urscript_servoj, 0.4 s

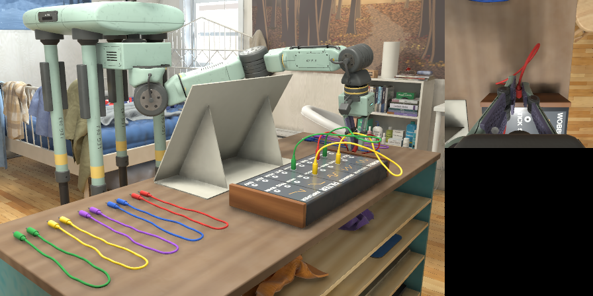R joints -51 108 97 63 -99 -94 -100, 827 253 73, 0 18 -98, 100 -1 0, 12. Torso joints 602. Base. Camera 1338 -928 368, -64 73 -24, 76 65 0
servoj([-0.8957, 1.8889, 1.6891, 1.1050, -1.7260, -1.6433, -1.7528])
rq_move(230)
set_torso([0.602])
set_base([0.000, 0.000, 0.0000])

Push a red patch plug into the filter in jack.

servoj([-0.8830, 1.9030, 1.6700, 1.1159, -1.7371, -1.6654, -1.7765])
rq_move(235)
set_base([0.000, 0.000, -0.0001])
